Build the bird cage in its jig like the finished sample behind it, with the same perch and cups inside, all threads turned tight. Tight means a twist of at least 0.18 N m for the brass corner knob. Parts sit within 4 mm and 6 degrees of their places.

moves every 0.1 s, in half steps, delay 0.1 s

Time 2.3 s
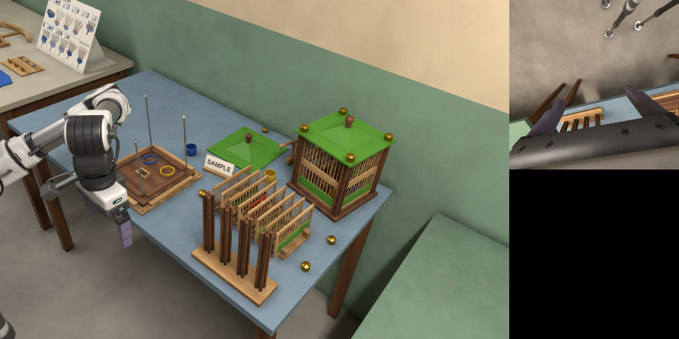C539 R435658391500600499425500567110e415633473

hold
R500496500
R500488500e500488500
R500476500e500476500
R500464500e500462500
R500454500e500456500
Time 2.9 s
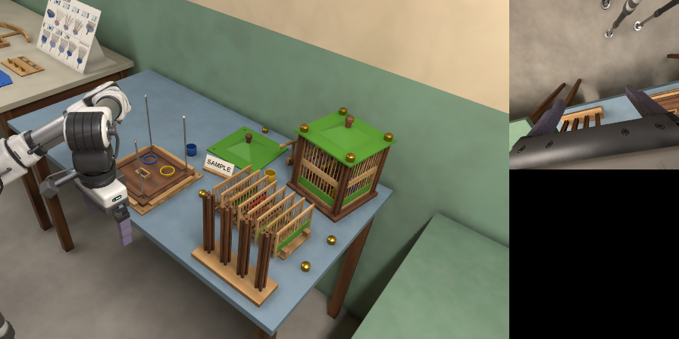C539 R435655391499600499425500567110e415629473

R500442500e499448497
R500446500e499450497
R500454500e500454500
R500456500e500454500
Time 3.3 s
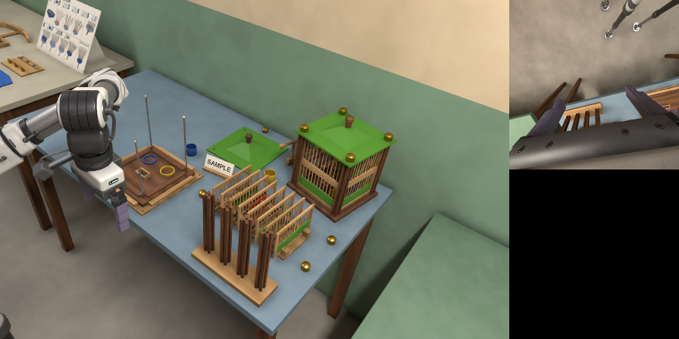C539 R435644391499600499425500567110e415619473

R500452500e500454500
R500456500e500456500
R500456500e500456500
R500460500e500458500
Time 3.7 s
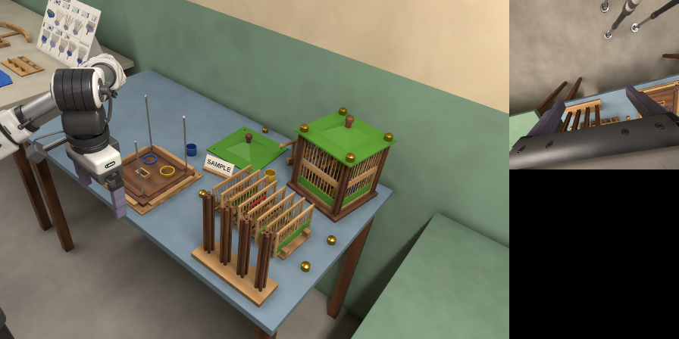C539 R435635391499600499425500567110e415610473

R500460500e500458500
R500460500e500460500
R500458500e500458500
R500458500e500458500
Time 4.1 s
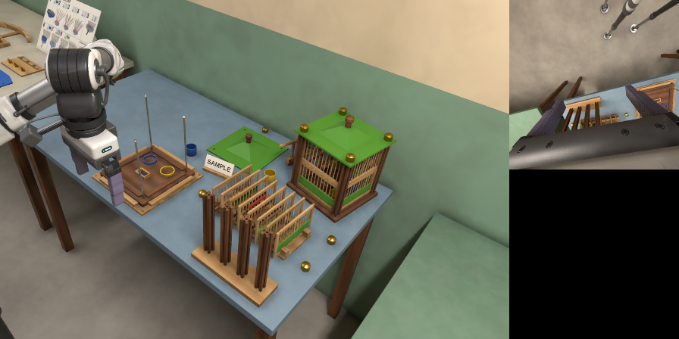C539 R435627391499600499425500567110e415602473

R500458500e500458500
R500460500e500460500
R500460500e500460500
R500460500e500460500
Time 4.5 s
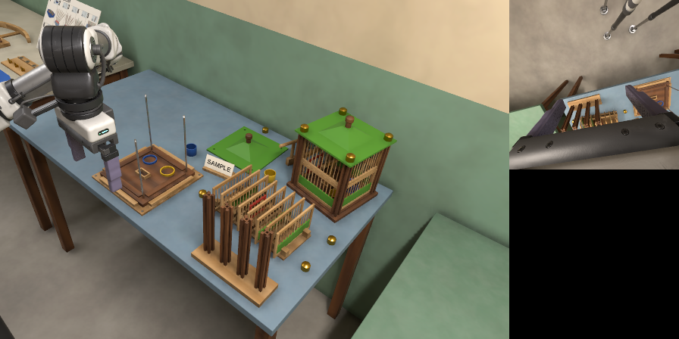C539 R435619391499600499425500567110e415593473

R500464500e501462503
R500474500e503468503
R500488500e501482503
hold
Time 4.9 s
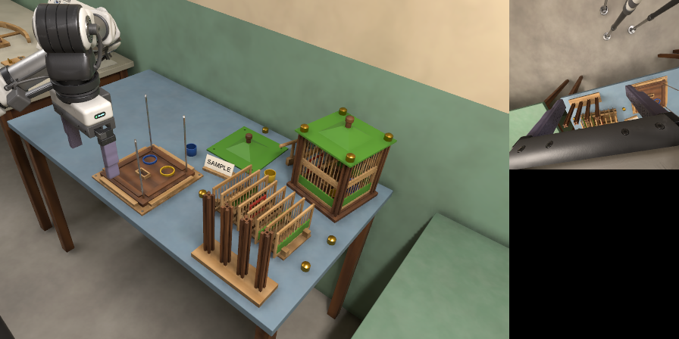C539 R435613391500600499425500567110e415587473

hold
hold
hold
hold
hold
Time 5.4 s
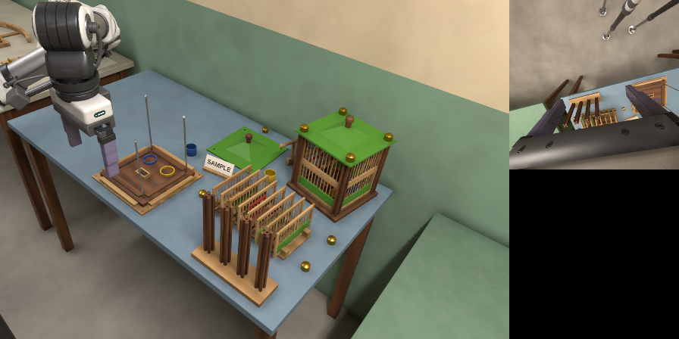C539 R435613391499600499425500567110e415587473

B501497500
B501492501
B502487501
B503482501
B504477502
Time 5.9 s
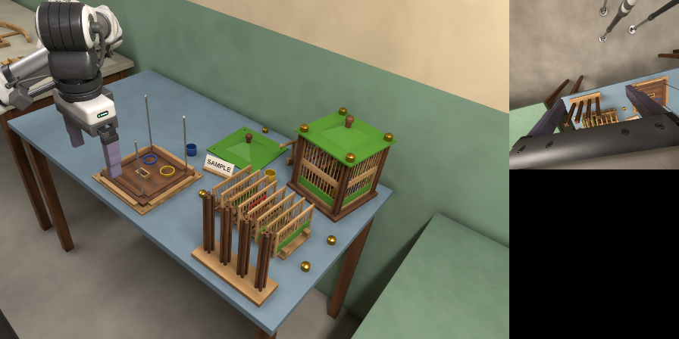C539 R438612389500600499425500566110e419587471

B504473502
B504469503
B505466503
B506462503
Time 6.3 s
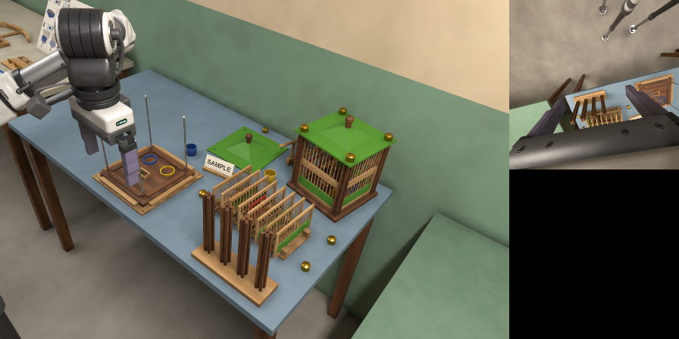C539 R447612384500600499425500566110e428587465

B507460503
B507457503
B507455504
B507453504
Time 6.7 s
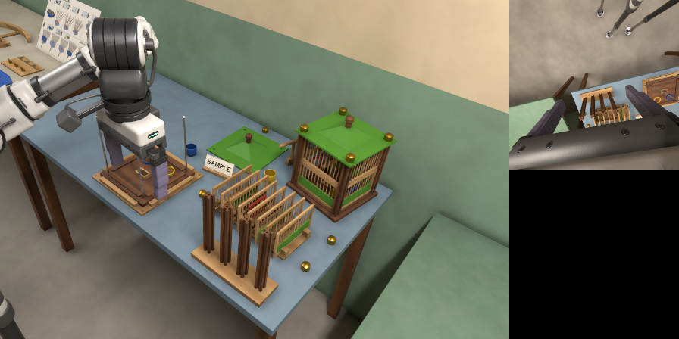C539 R461612376500600499424500565110e442587457

B507453504
B508453504
B508453504
B508453504
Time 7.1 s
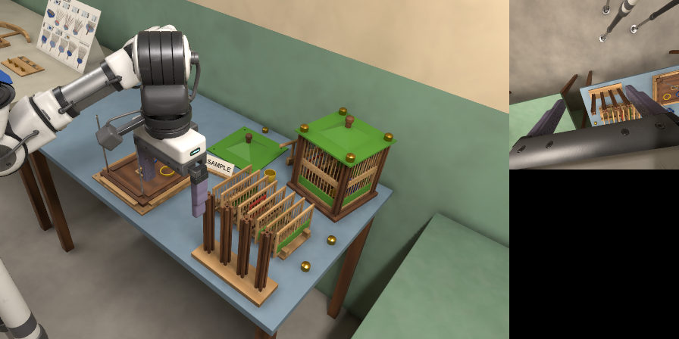C539 R477612368500600499423500564110e457587448

B507454503
B507456503
B506458503
B506461503
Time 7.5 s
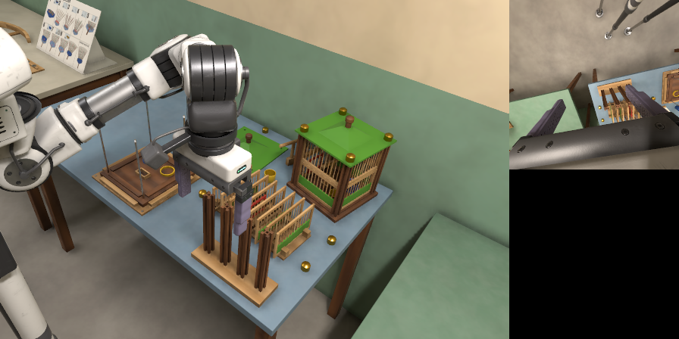C539 R493613359499600499423500564110e472587440

B505464503
B505468503
B505471503
B504475502
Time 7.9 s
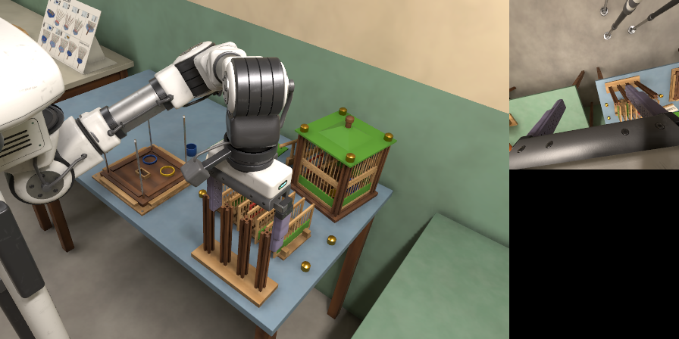C539 R505613353499600499422500563110e483587434

B503480501
B502485501
B502490501
B501494501
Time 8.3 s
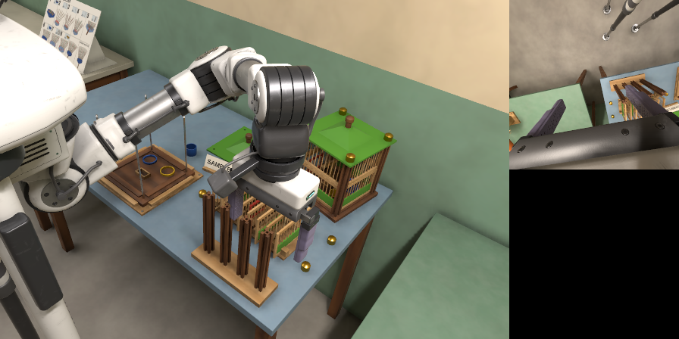C539 R512613350499600499422500563110e488587431

hold
hold
hold
hold
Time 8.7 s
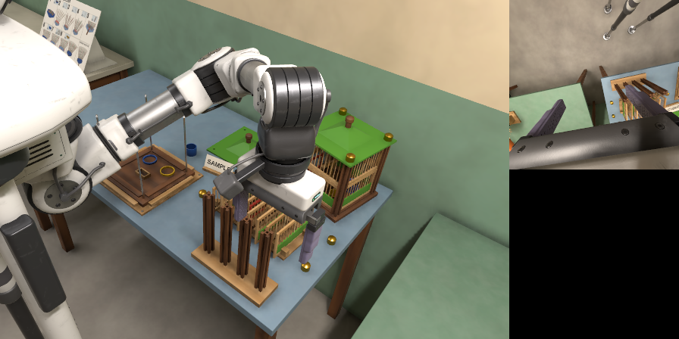C539 R513612350500600499422500563110e489587431

hold
R492514521500496500460
R483528545500492500460
R473544571500476500460
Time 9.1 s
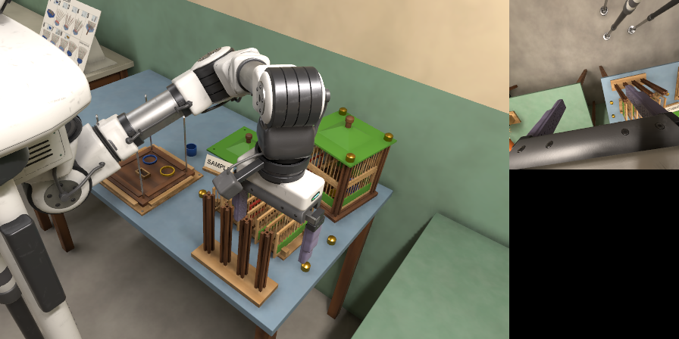C539 R512614352500600500421500561110e487589435

R469550584500460500460
R466556592500448500460
R463556593500442500466
R463558593500438500500e399496586
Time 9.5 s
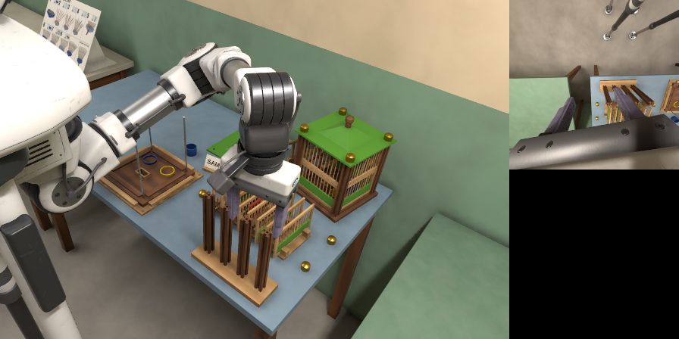C539 R506624369500600499407500537056e475594452

R465558594499438502500e390490578
R465558594499438502500e391500570
R463558593499440502500
R465556594502440501500
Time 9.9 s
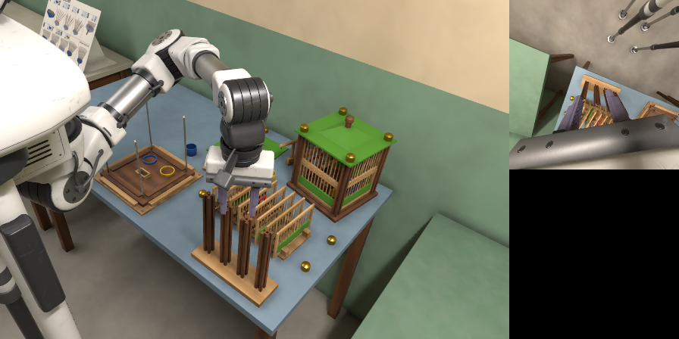C539 R499636387500600499400500495042e453594467

R465556594502440501500
R466556592500438500500
R464558591500438500500
R463558593500440500500
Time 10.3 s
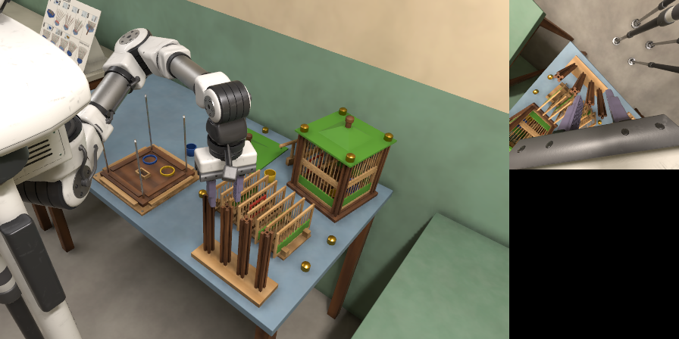C539 R492647406500600499411499454042e431600476

R464556591502442501500
R469552584502454501500
R473544573502468501500
R480534554500482500500
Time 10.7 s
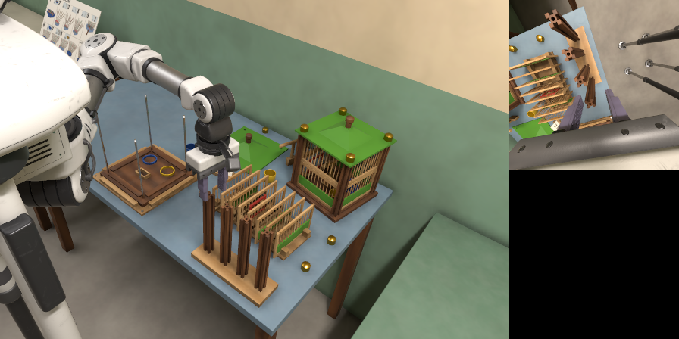C539 R485658423500600499433499426042e411605478

R484522537
R493512519
R497504507
hold
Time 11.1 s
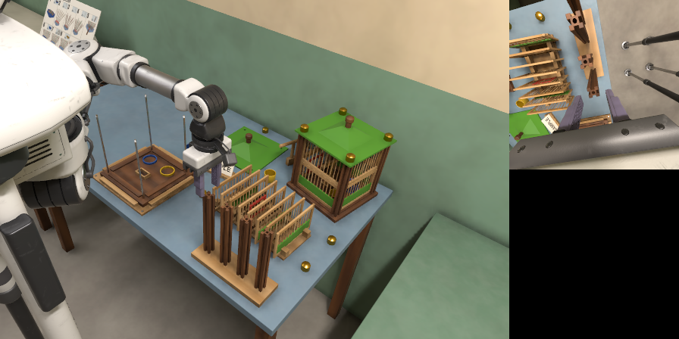C539 R482663430500600499437499422042e405608478

hold
hold
R503520499
R503538497
R503552497
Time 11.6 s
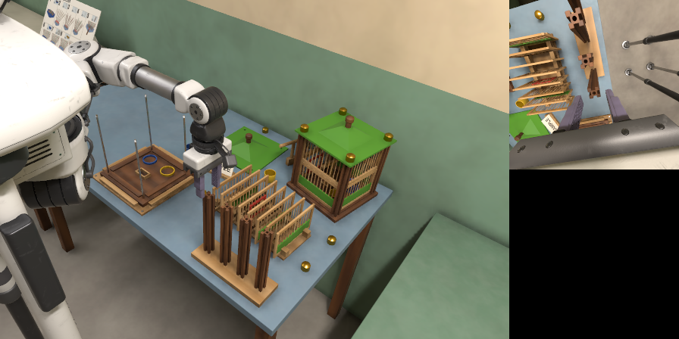C539 R483666430500600499437499422042e406609478

R503552499
R500544500
R500532500
R500516500
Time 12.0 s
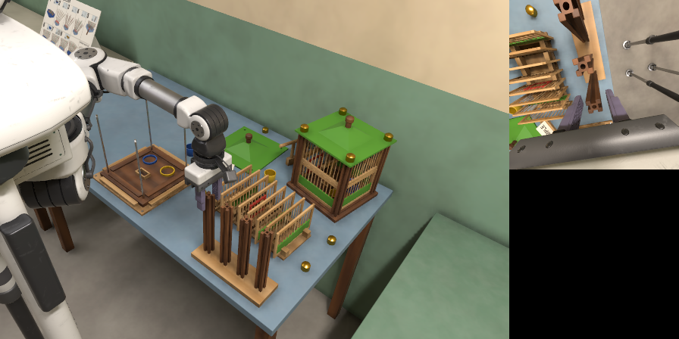C539 R483675430500600499437499422042e407613479

hold
R500500500
R500500500500498500460
R500500500500498500460
R500500500500500500460
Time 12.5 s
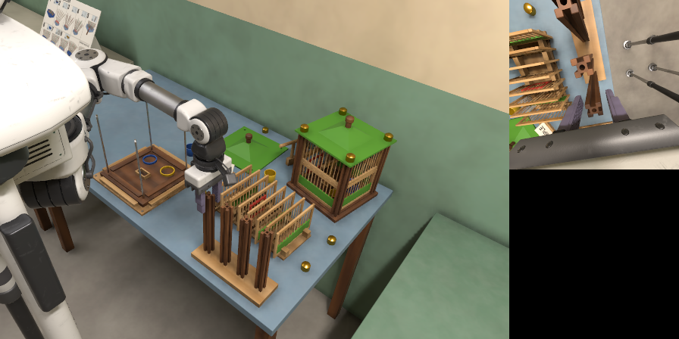C539 R483676429500600499438499422037e407613479

R500500500500500500463
hold
hold
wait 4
R500472500
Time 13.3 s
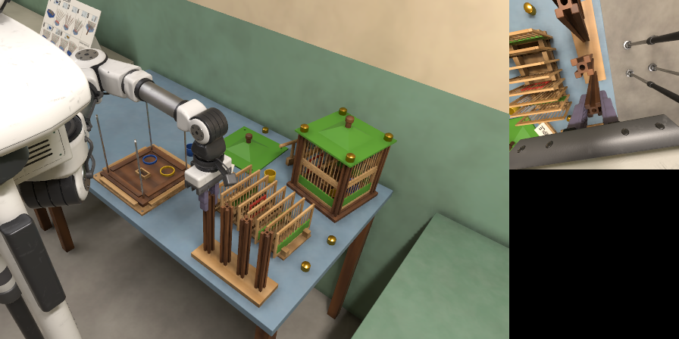C539 R483676429500600499438499422021e407613479

R499442504e495478496
R492416516500498500500e477470493
R481408533500494500500
R467418560502486501500
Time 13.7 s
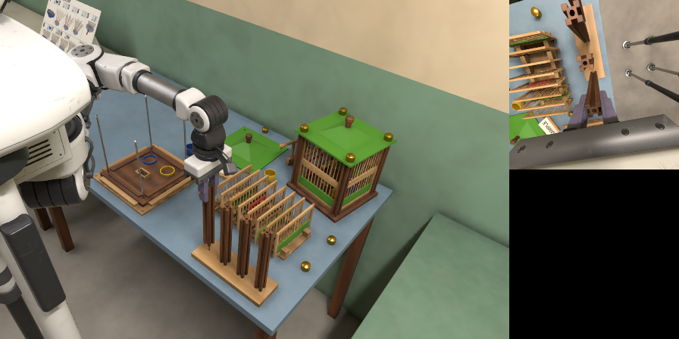C539 R482664431500600499438499421021e402608478

R455434581502476501500
R448448594500466500500
R447454597500458500500
R445456597500456500500
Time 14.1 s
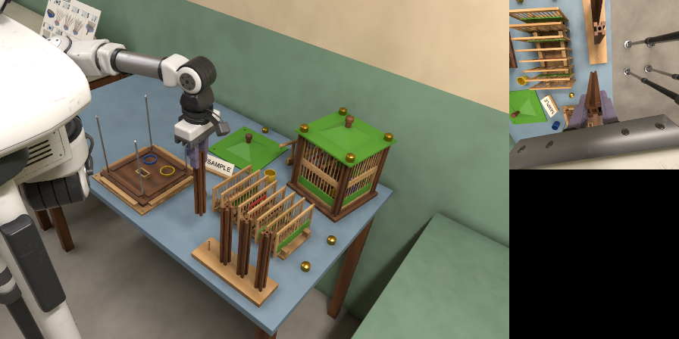C539 R473651447501600499454500411021e385605472

R445456597502456501500e427458456
R447454597502456501500e437448453
R447454597502454501500e453456459
R447454596500454500500
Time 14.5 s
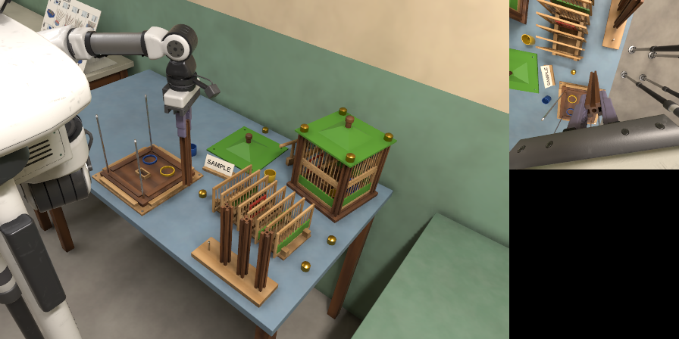C539 R463642467501600500483500401021e372597464

R447454596500456500500
R447454597500456500500
R447454597502456501500
R445456597502456501500
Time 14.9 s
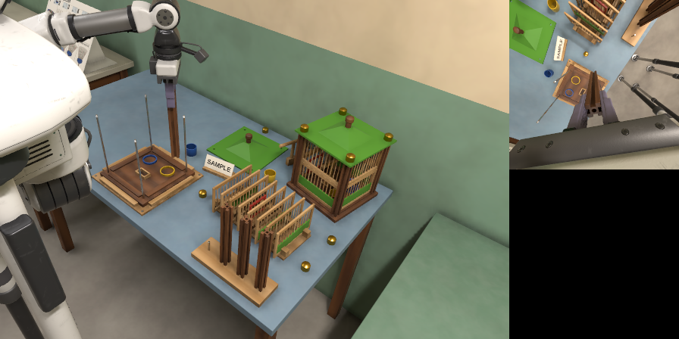C539 R452632486501600499514499401021e367594459

R447456596502456501500
R447454596500454500500
R447454596500454500500
R447454596502456501500
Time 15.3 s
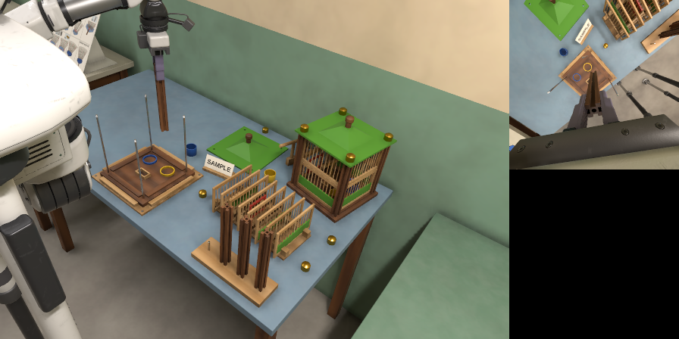C539 R441623506501600499544499410021e368589458

R447456596501456503500
R449454596501458503500
R449456596502462501500
R451464591502470501500
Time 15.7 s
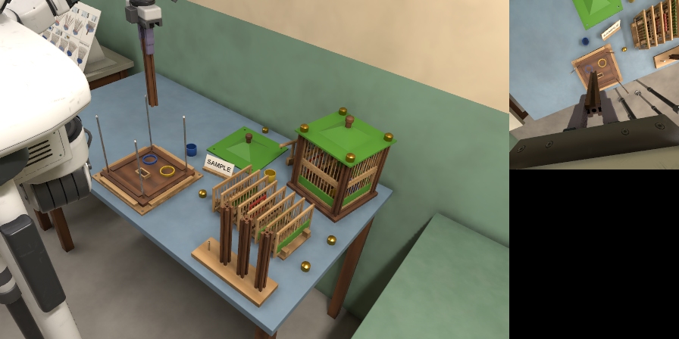C539 R431614525500600499569499427021e376585461

R455476579502480501500
R470496557502490501500
R482512536
R494516517
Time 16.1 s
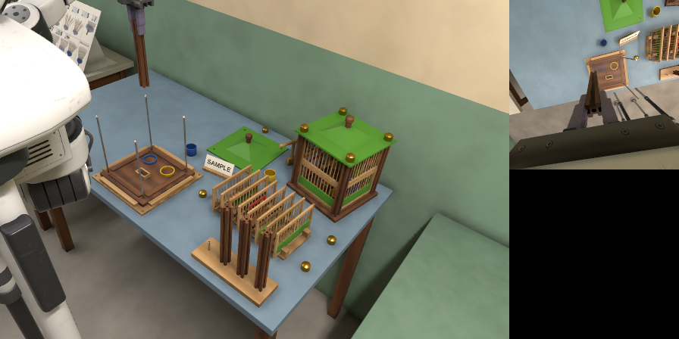C539 R423611539501600500577499437021e383585464

hold
hold
hold
hold
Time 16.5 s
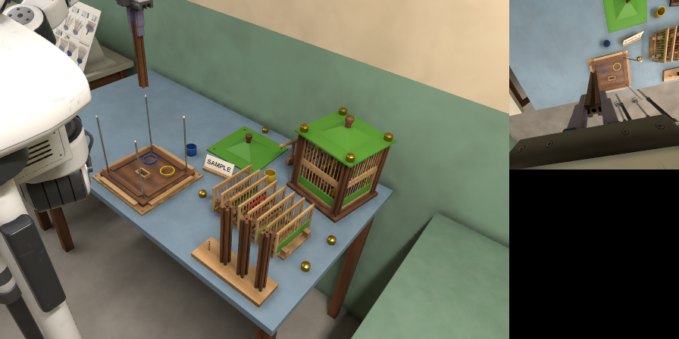C539 R422612540500600500577500436021e383586465

R503516499500498500500
R505530498
R503534497
R501526498
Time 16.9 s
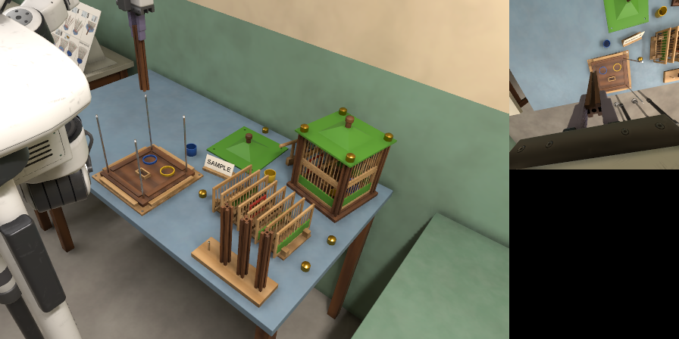C539 R423617540500600500578500437021e381587465

R500518500
R500514500
R500512500
R500510500
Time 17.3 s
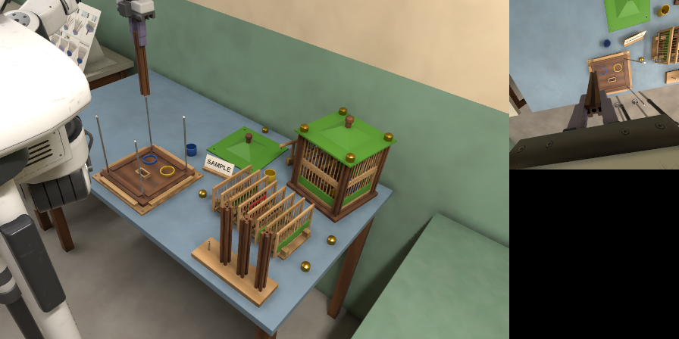C539 R423620540500600500578500437021e380589465

R500506500
hold
hold
hold
R500524500
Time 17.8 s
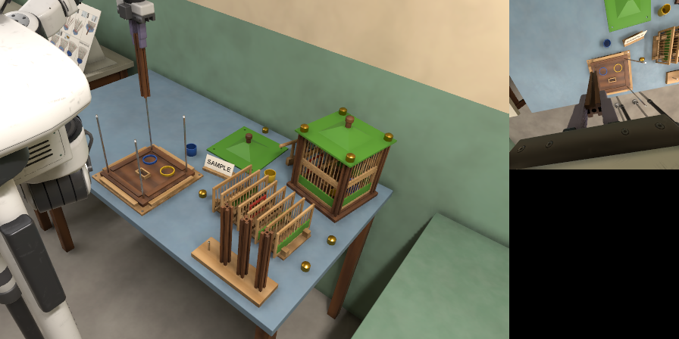C539 R423621540500600500578500437021e379589465

R500550500
R499574502
R499582502
R499588502
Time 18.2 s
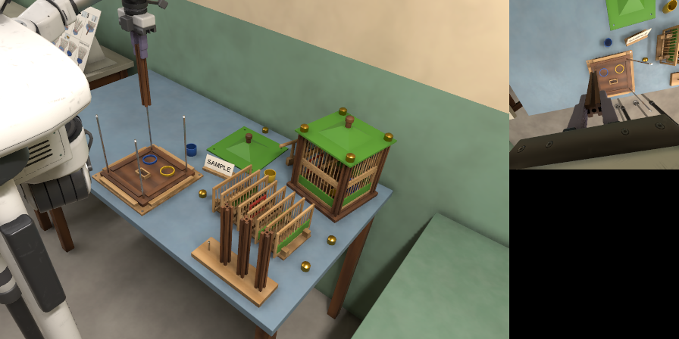C539 R423633540500600500578500437021e375595465

R500590500
R499590502
R499588502
R499588502
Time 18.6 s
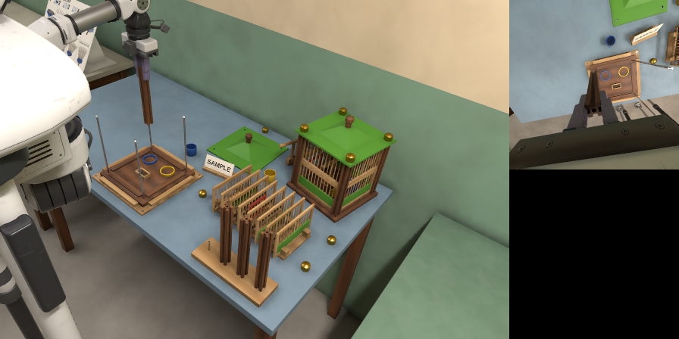C539 R423651540501600500578500437021e372604466

R500584500
R500578500
R499568502
R499556502
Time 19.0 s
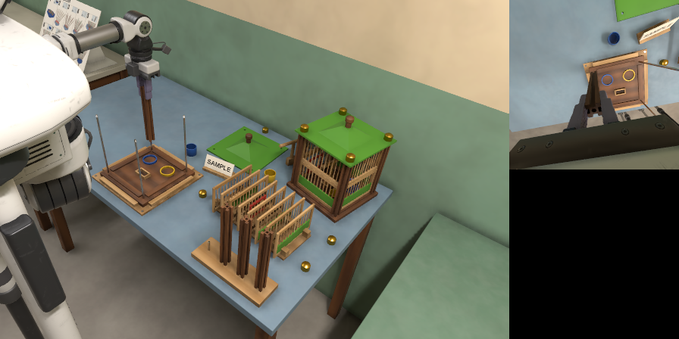C539 R423667540501600500578500437021e370611466

R500544500
R500532500
R500520500
R500510500
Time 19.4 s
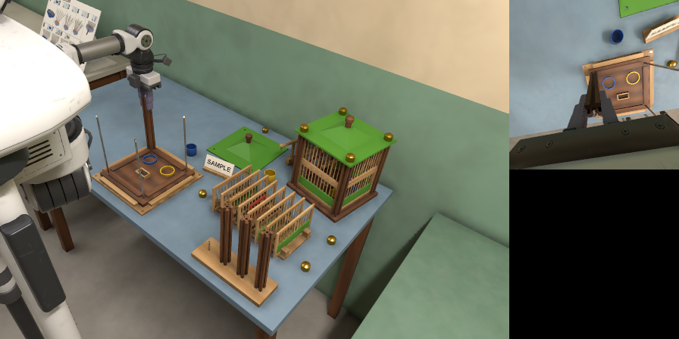C539 R423674540501600500578500437021e370615466

hold
hold
R499502502500500500514
hold
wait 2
